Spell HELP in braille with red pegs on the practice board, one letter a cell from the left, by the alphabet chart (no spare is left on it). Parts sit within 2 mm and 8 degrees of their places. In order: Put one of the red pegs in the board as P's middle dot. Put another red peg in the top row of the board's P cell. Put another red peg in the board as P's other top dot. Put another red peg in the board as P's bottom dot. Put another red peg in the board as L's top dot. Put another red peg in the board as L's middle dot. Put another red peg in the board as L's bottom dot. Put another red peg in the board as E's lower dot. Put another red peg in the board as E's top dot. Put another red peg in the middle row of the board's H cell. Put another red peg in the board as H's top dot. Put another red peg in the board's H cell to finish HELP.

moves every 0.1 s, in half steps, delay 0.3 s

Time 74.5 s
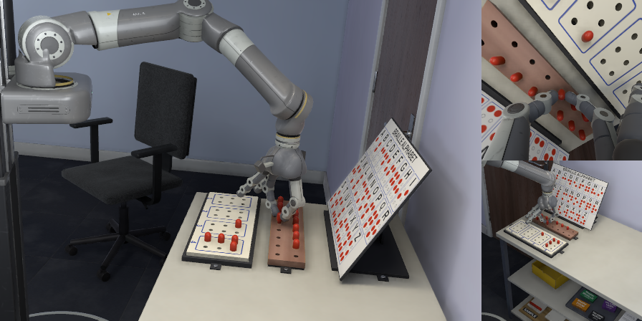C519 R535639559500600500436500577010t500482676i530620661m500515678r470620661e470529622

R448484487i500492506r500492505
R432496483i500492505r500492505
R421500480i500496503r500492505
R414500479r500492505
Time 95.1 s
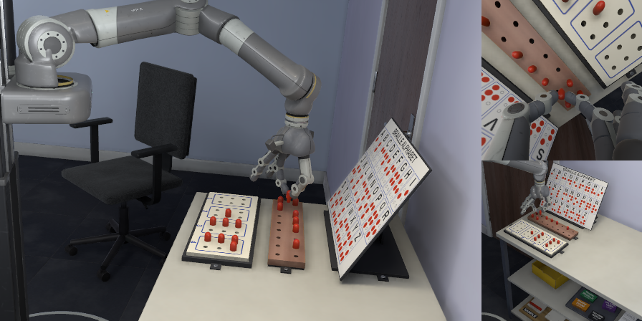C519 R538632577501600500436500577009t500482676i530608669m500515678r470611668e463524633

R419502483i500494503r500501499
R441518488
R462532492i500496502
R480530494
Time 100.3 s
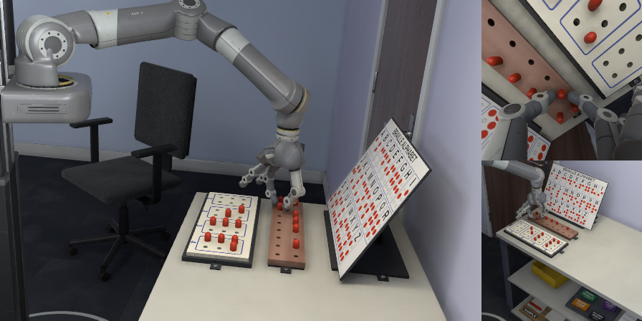C519 R537642580500600500436500577017t500478676i530625657m500519678r470622660e465531633

Rt500502499m500496498
R500492500t500506497i500495504m500489495r500501499
R498482499t500510495i500493506m500483492r500497503
R498468499t500512495i500493506m500483492r500493505
R496462500i500492506m500483493r500492506
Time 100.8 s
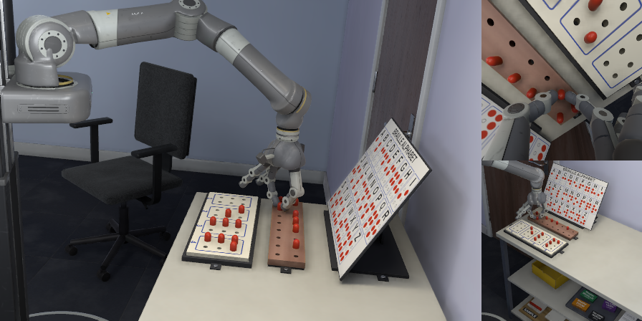C519 R537642580500600500436500577012t500481676i530625657m500516679r470621661e465531633

R485464503i500492506r500492506
R470470505i500492506r500492505
R451482509i500492505e474474529
R433494513i500492505e468476537
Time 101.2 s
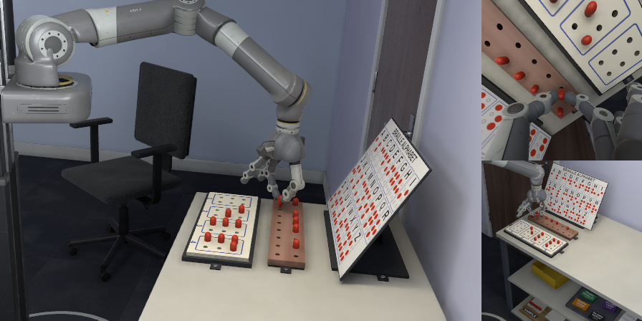C519 R536635580500600500436500577010t500482675i530615664m500514678r470613666e463525634

R423500515i500492505r500494503
R418500515i500492505r500493504
R421500514
R429502511r500494503
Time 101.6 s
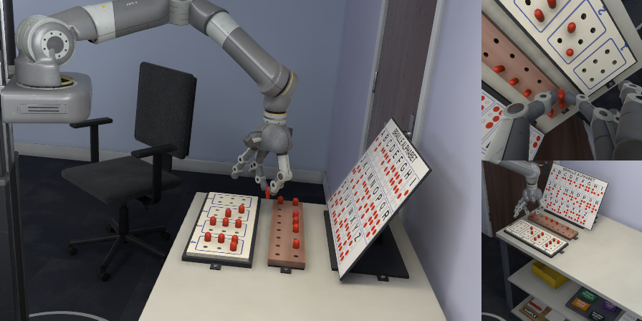C519 R524632583501600500436500577010t500482675i530606671m500514678r470606671e456519642

R448518509
R465532507
R483530503
R493518501r500498501
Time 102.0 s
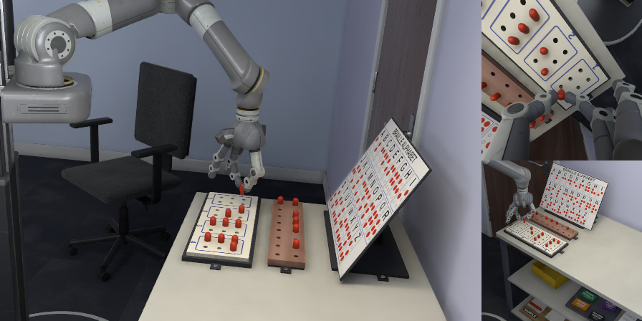C519 R509632585501600500436501577010t500482675i530599675m500514678r470599675e449514647

R498508499
R500502500
hold
hold
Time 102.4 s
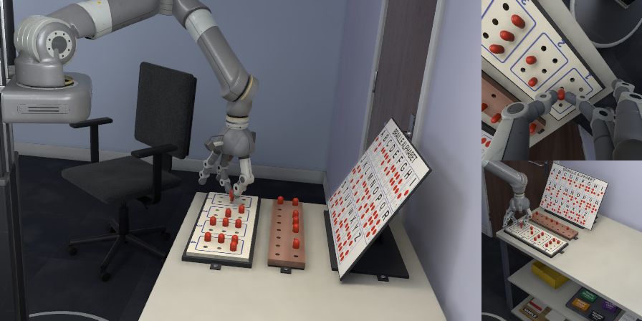C519 R504638586500600500436500577010t500482675i530599675m500514678r470596676e449516649

hold
R500502500
R500506500
R500508500
R502508501
R500510500
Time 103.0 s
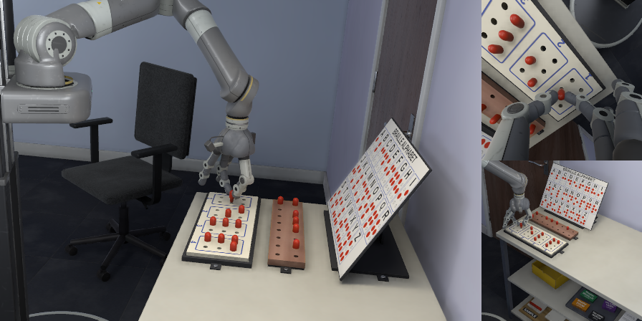C519 R504639586500600500436500577010t500482675i530599675m500514678r470595676e449516649

R500510500
R500510500
R500510500t500509497m500487495
R500508500t500503499m500496499
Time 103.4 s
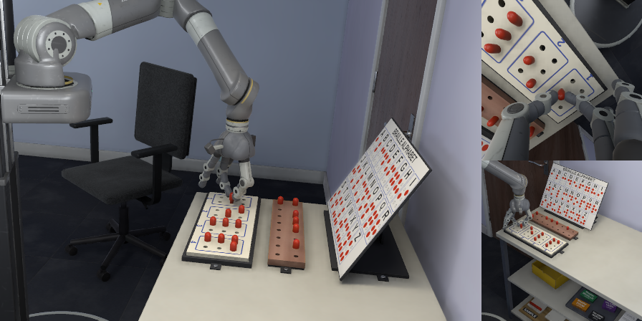C519 R504641586500600500436500577010t500482675i530599675m500514678r470595676e450518649

Rt500499500m500501500
Rt500498500m500502500
R500502500t500496500m500503500
Rt500495500m500503500
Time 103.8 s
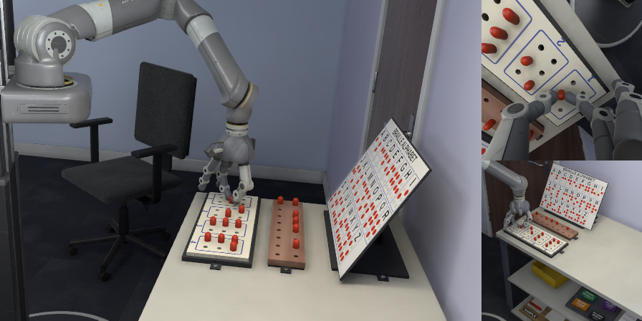C519 R504643586500600500436500577010t500481676i530599675m500515678r470595676e450519649

Rt500494500i500512492m500505500r500514492
Rt500497500i500515491r500517491
R500498500i500516490r500519489
R500490500i500515489r500515490
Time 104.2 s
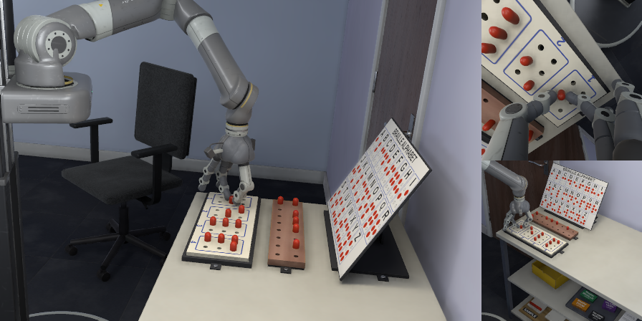C519 R504643586500600500436500577018t500477676i530599675m500519678r470595676e450519649

R500482500i500509493r500508494
R500472500i500506495r500505496
R504466500i500504496r500505496
R517470502r500505495
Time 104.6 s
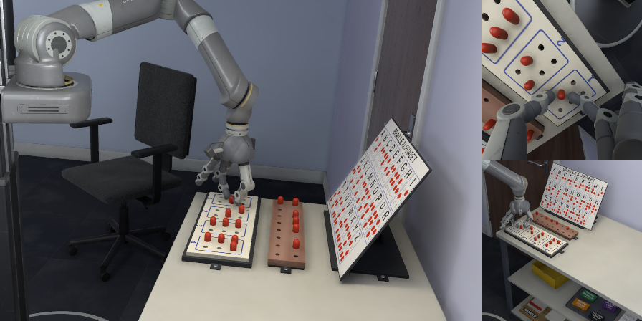C519 R504642586500600500436500577024t500475676i530617664m500522678r470616665e450518649

R530480502i500502498
R551490501i500505496r500504496
R570498504r500503497
R580502507i500503497r500503497
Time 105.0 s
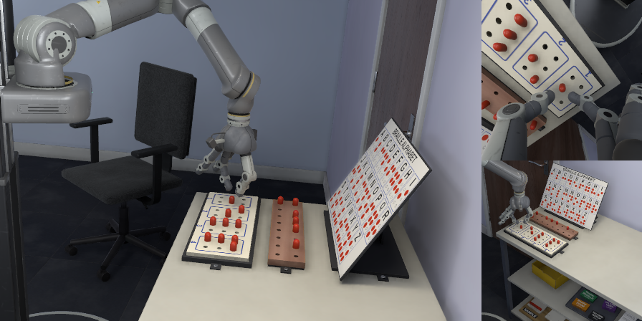C519 R507635587500600500436500577024t500475676i530621660m500522678r470621660e449515648

R586500508
R587500506r500503497
R588500504r500503497
R582500506r500503497
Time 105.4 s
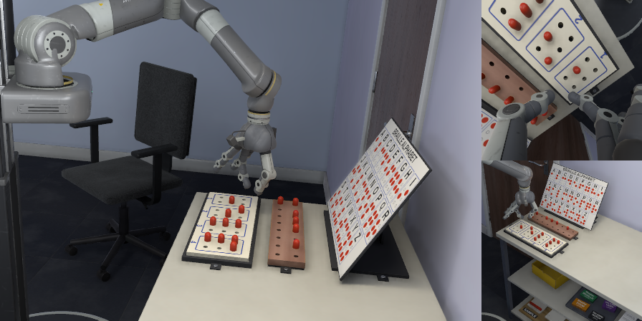C519 R522634588499600500436500577024t500475676i530625656m500522678r470619662e456521643

R573500506e529540470
R556508504e521548481
R537516503e513546491
R518526500r500506495e508540497
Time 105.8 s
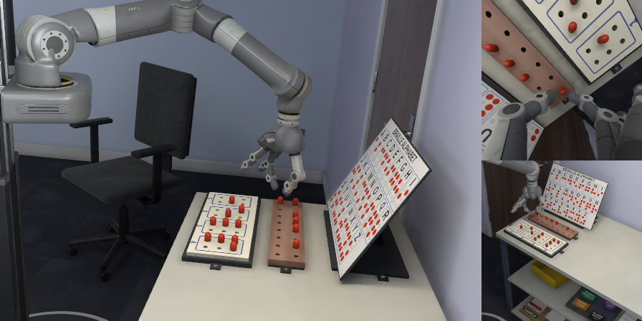C519 R541634589499600500436499577024t500475676i530625657m500522678r470616664e463530635

R507532499e501532503
R502528501e502520501
R500516500r500505496e498512504
Rr500505496
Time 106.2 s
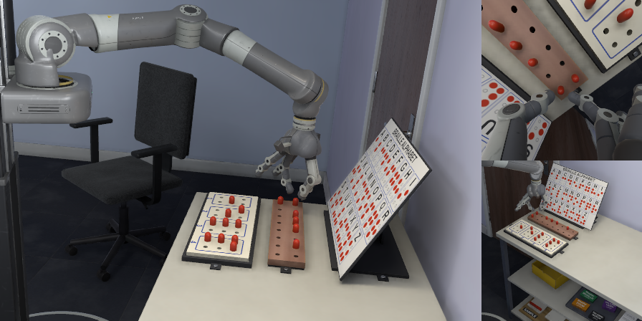C519 R548638590499600500436500577024t500475676i530625657m500522678r470616664e466538634

R500502500r500505496
Rr500504496
hold
Rt500504500m500495500
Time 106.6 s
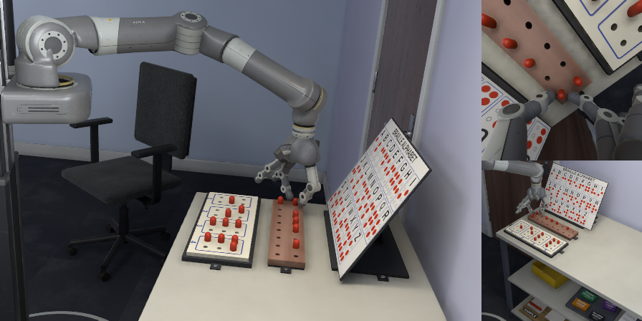C519 R548642590500600500436500577024t500475676i530625657m500522678r470621660e466541634

R498500499t500505500m500494500
R500502500
R500502500t500505500m500494500
R500502500t500505500m500494500
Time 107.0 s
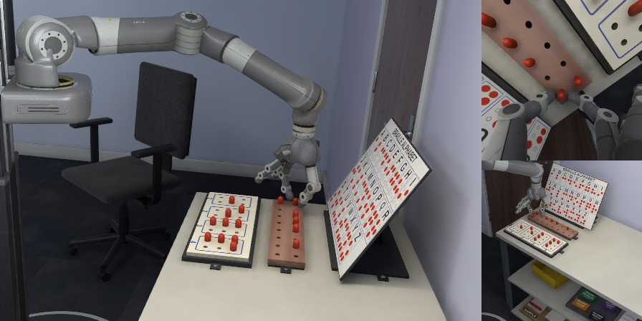C519 R549642590500600500436500577021t500476676i530625657m500520678r470624657e466541634

R500502500t500505500m500499500
R500500500t500502499i500499501m500495497r500499501
R500492500t500506497i500494505m500488494r500495505
R498482499t500509496i500493506m500481492r500493506
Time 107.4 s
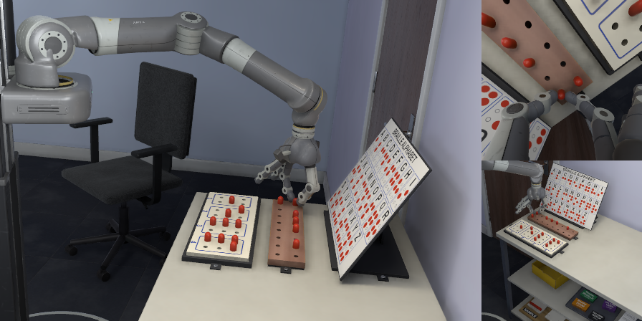C519 R549642590500600500436500577012t500481676i530625657m500516679r470624657e466542634

R498470499t500511495i500493506r500493506
R496462500i500492506r500492506
R483462503i500492506r500492506
R467470503i500492506r500492506
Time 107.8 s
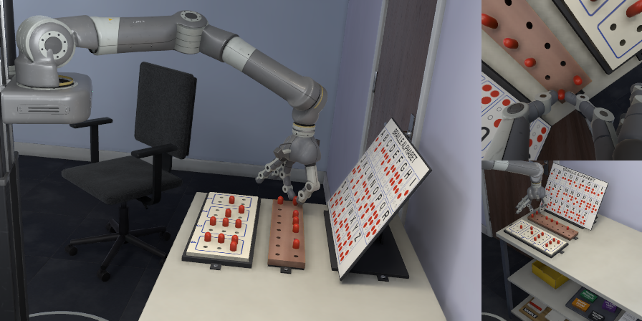C519 R548640590500600500436500577009t500481676i530620661m500514678r470619662e465539634

R447482507i500492505r500492505
R428494508i500492505r500492505
R417500509i500492505
R412500509i500492504r500494503
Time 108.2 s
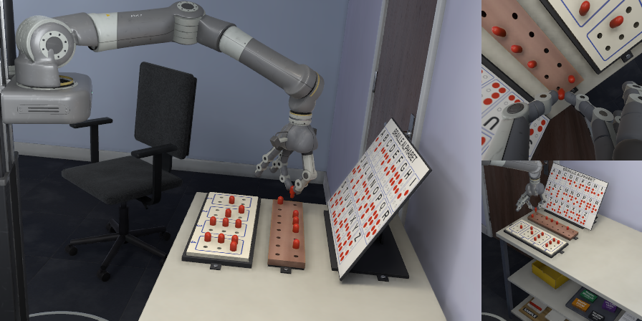C519 R543632590500600500436500577009t500482675i530611668m500514678r470611668e461532640

R415500508e458480543
R424502508r500496502
R443518507i500496502r500495502
R462532503
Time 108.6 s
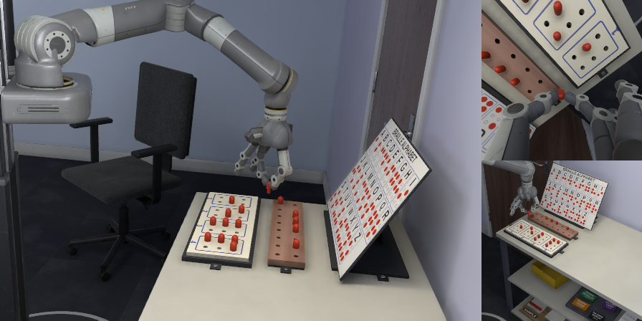C519 R524632592501600500436500577009t500482675i530600674m500514678r470602673e451525650

R481530502
R493518501i500498501r500497501
R497508501
hold
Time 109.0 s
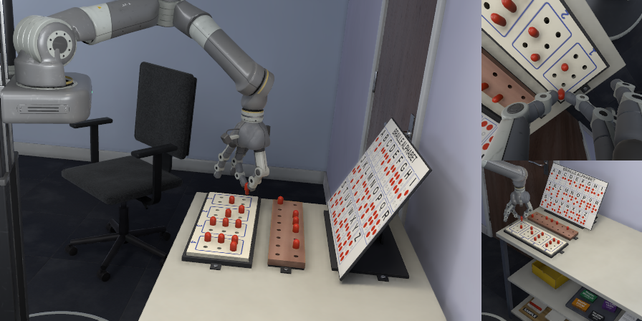C519 R513637593500600500436500577009t500482675i530596676m500514678r470597675e447526654

hold
hold
R500502500
R500506500
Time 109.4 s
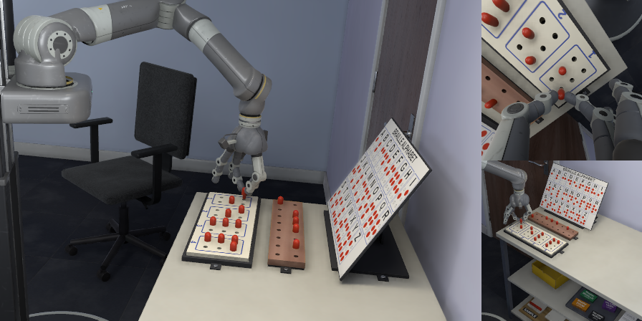C519 R513638593500600500436500577009t500482675i530595676m500514678r470594676e447527654

R500508500
R500510500
R500510500
R502510501
R502510501
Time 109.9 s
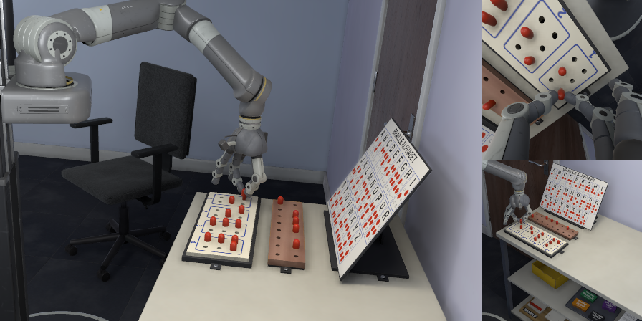C519 R513640593500600500436500577009t500482675i530595676m500514678r470594676e448528654

R500508500t500508497m500487495
R500506500t500503499m500496498
R500504500t500499500m500501500
Rt500498500m500502500
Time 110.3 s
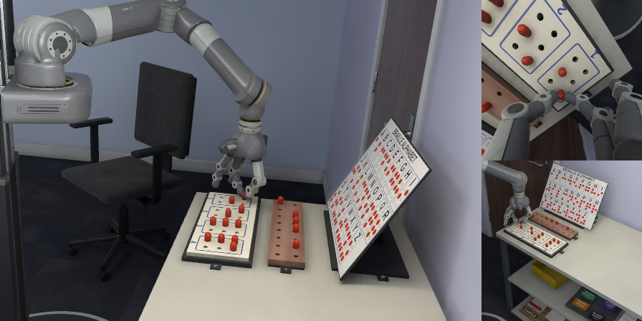C519 R513642594500600500436500577009t500482675i530595676m500514678r470594676e448529654

Rt500496500m500503500
Rt500495500m500504500
Rt500494500i500514492m500506500r500514493
Rt500497500i500520488r500517491
Ri500520487m500503500r500520488
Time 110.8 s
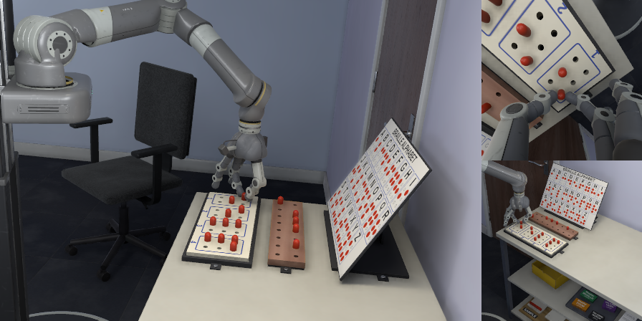C519 R513643594500600500436500577015t500479675i530595676m500517678r470594676e448529654

R500492500i500515490r500517488
R500482500i500510492r500513490
R501470498i500508494r500509493
R505466498
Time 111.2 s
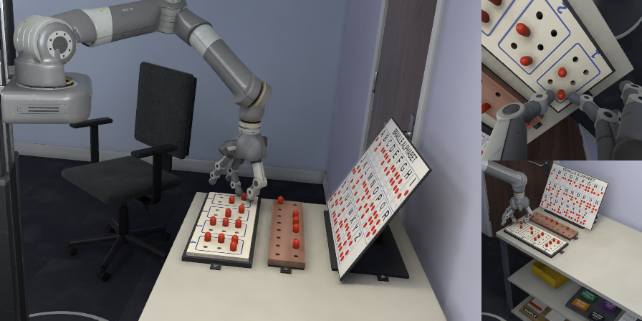C519 R513643594500600500436500577024t500475676i530614665m500523678r470613666e448529654

R517472497
R530480498
R553490493
R570496491
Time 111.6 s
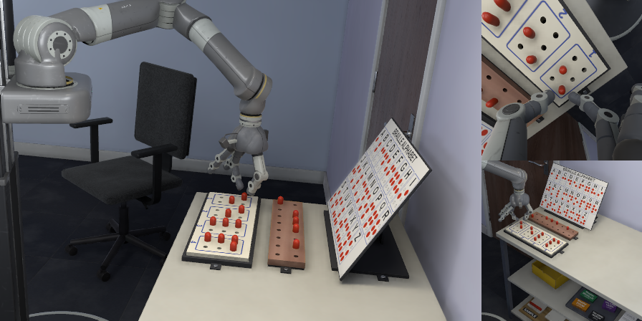C519 R514636593500600500436500577024t500475676i530624657m500523678r470625657e448525654

R575500489
R573502490i500500499
R557508493
R538516497i500501499
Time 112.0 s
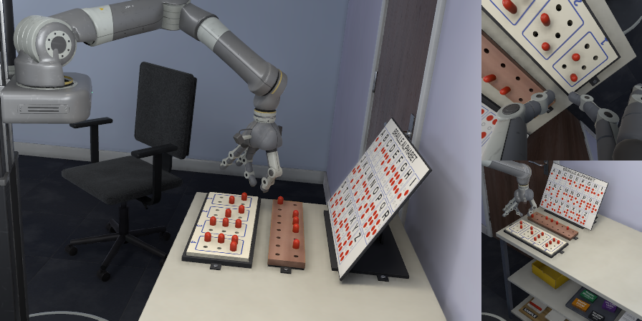C519 R526634592500600500436500577024t500475676i530624657m500523678r470625657e455529647

R519526498
R507532499
R502526501
R500518500
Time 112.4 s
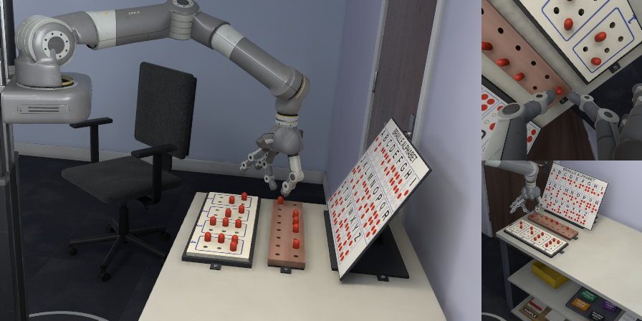C519 R538637591499600500436500577024t500475676i530625656m500523678r470625657e460534641

hold
hold
hold
hold
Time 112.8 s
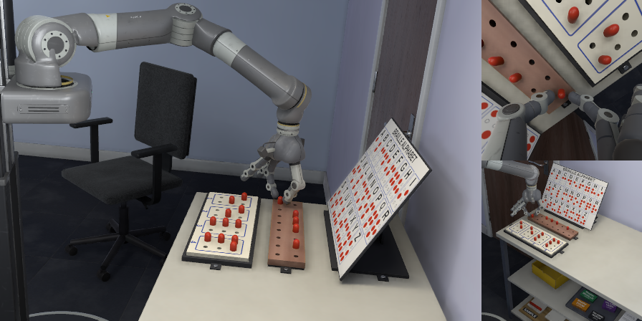C519 R538642591500600500436500577024t500475676i530625657m500523678r470624657e461537641

R500502500t500503500m500496500
Rt500504500m500495500
R500502500t500504500m500495500
Rt500504500m500495500
R500502500t500504500m500495500
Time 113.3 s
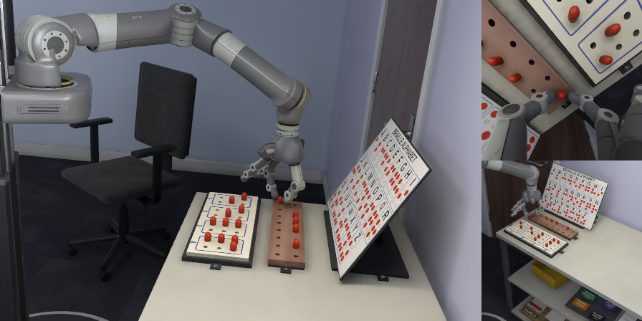C519 R538642591500600500436500577022t500476676i530625657m500521678r470624657e461537641

R500500500t500504500m500495500
R498490499t500499500m500499499
R498480499t500503499i500497502m500492497r500498501
R497470501t500508497i500493506m500486494r500494505
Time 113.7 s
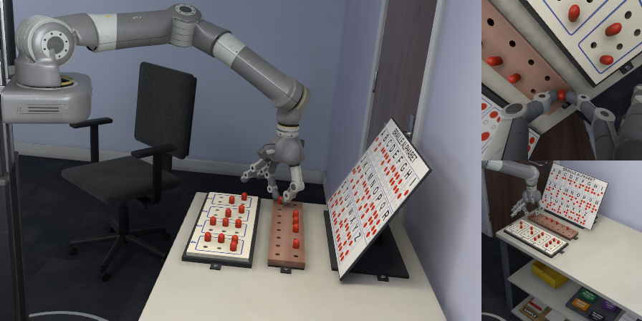C519 R538643591500600500436500577013t500480676i530625657m500516679r470624657e461537641

R495464502t500511496i500493506m500483493r500493506
R486464502i500492506r500492506
R471468503t500512495i500492506m500484493r500492506
R452482507i500492506r500492506e471476530
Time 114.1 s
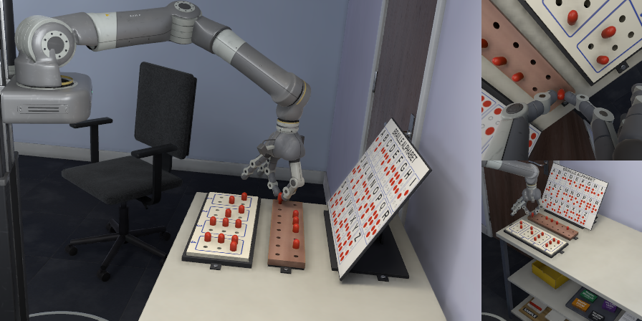C519 R538637591500600500436500577010t500480676i530621660m500514678r470621660e460533642

R434494507t500511496i500492505r500492505e465482538
R422500507i500492505r500492505
R419500508i500492505r500492505
R419500508i500492505r500492505
